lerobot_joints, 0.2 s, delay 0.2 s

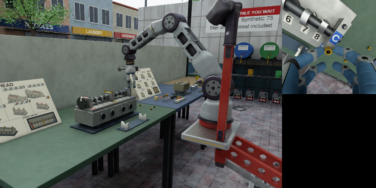R joints 8 35 84 -3 65 48, 891 -100 199, -6 -4 -100, 58 -82 -1, 18, tips 18 -16 146, 18 17 146, -18 14 145, -18 -14 145. Torso joints 391. Base. Camera 56 1088 441, 53 -83 -20, -84 -54 2
{"j1.pos": 8.4, "j2.pos": 35.0, "j3.pos": 83.9, "j4.pos": -3.0, "j5.pos": 64.5, "j6.pos": 47.6, "grip.pos": 14, "thumb_x.pos": 18.4, "thumb_y.pos": -16.4, "thumb_z.pos": 145.8, "index_x.pos": 18.4, "index_y.pos": 17.1, "index_z.pos": 146.4, "middle_x.pos": -18.4, "middle_y.pos": 14.2, "middle_z.pos": 145.1, "ring_x.pos": -18.4, "ring_y.pos": -13.6, "ring_z.pos": 145.2, "t1.pos": 391.4, "forward.pos": 0.0, "left.pos": 0.0, "turn_left.pos": 0.0}

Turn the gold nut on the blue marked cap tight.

{"j1.pos": 8.3, "j2.pos": 35.0, "j3.pos": 83.7, "j4.pos": -4.5, "j5.pos": 61.4, "j6.pos": -5.3, "grip.pos": 15, "thumb_x.pos": 18.4, "thumb_y.pos": -17.2, "thumb_z.pos": 146.3, "index_x.pos": 18.4, "index_y.pos": 17.6, "index_z.pos": 146.6, "middle_x.pos": -18.4, "middle_y.pos": 16.2, "middle_z.pos": 145.9, "ring_x.pos": -18.4, "ring_y.pos": -17.3, "ring_z.pos": 146.6, "t1.pos": 391.4, "forward.pos": 0.0, "left.pos": 0.0, "turn_left.pos": 0.0}
